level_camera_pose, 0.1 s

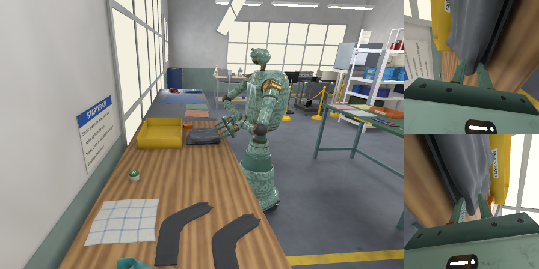R 149 646 1859, -87 50 -7, -49 -87 -3, 29. L 170 649 1659, -86 50 -6, 50 86 4, 27. Base. Camera 1518, 1 36 93, 100 -2 0
R537662715413550493451413497029 L542662665414550494550586504027 B500500500

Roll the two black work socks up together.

R541660715413549493451413497026 L547660665414550494550586504027
